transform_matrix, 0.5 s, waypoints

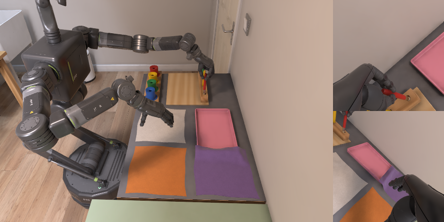R 531 -263 211, 0 0 -100, 97 26 0, 96, tips 15 -12 123, 21 106 124, 4 106 125, -13 107 122, -28 104 102. L 727 160 165, 0 1 -100, -100 0 0, 3, tips 15 -36 124, 24 -51 125, 7 -58 125, -10 -41 57, -22 -41 52. Base. Camera 696 -934 891, -13 73 -67, 99 14 -4
right matrix: -0.258 0.966 -0.001 0.531 0.966 0.258 0.003 -0.263 0.003 0.000 -1.000 0.211; gripper: 0.096; thumb: 0.015 -0.012 0.123; index: 0.021 0.106 0.124; middle: 0.004 0.106 0.125; ring: -0.013 0.107 0.122; little: -0.028 0.104 0.102
left matrix: -0.002 -1.000 -0.003 0.727 -1.000 0.002 0.007 0.160 -0.007 0.003 -1.000 0.165; gripper: 0.003; thumb: 0.015 -0.036 0.124; index: 0.024 -0.051 0.125; middle: 0.007 -0.058 0.125; ring: -0.010 -0.041 0.057; little: -0.022 -0.041 0.052
base: 0.000 0.000 0.000

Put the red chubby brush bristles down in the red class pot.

right matrix: -0.258 0.966 -0.001 0.531 0.966 0.258 0.001 -0.263 0.001 0.000 -1.000 0.211
left matrix: -0.002 -1.000 -0.005 0.728 -1.000 0.002 0.007 0.159 -0.007 0.005 -1.000 0.194; gripper: 0.000; thumb: 0.017 -0.048 0.120; index: 0.023 -0.046 0.123; middle: 0.006 -0.051 0.122; ring: -0.011 -0.042 0.057; little: -0.022 -0.042 0.051
